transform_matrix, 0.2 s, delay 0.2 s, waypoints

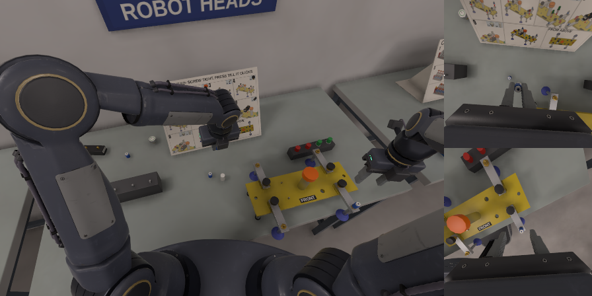R 329 -420 1066, 0 0 -100, -9 -100 0, 50. L 451 27 1053, 24 8 -97, 30 -95 0, 15. Base. Head 1 54. Camera 46 1 1595, 59 2 -81, 3 -100 0
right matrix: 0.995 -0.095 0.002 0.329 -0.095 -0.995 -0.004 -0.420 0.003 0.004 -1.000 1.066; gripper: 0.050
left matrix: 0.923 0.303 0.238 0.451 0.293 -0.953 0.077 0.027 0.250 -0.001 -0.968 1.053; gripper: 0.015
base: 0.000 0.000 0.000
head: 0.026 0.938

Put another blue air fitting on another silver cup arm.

right matrix: 0.997 -0.081 -0.004 0.329 -0.081 -0.997 -0.003 -0.420 -0.003 0.003 -1.000 1.066
left matrix: 0.927 0.294 0.233 0.446 0.286 -0.956 0.069 -0.088 0.243 0.002 -0.970 1.028; gripper: 0.000
base: 0.000 0.001 0.000
